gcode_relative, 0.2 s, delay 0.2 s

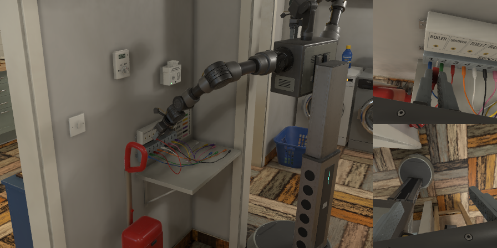R 279 -251 666, 0 0 -100, 34 -94 0, 110. L 444 714 224, 63 12 -77, 19 -98 1, 11. Base. Camera -1035 1894 966, 69 -65 -34, -69 -73 0

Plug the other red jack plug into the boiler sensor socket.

T2 G91 G1 X1.2 Y0.3 Z-0.6 A-0.1 B-0.1 C0.3 S0.4
